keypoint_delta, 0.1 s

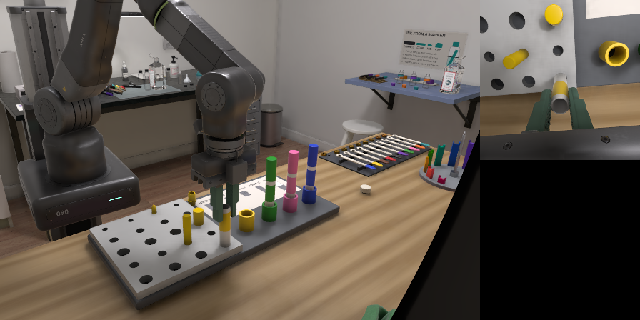R -24 359 607, 0 100 0, 79 0 62, 20. Camera 464, 0 39 92, 100 -1 0

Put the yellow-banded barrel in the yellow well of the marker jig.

R499481502504500504500499495
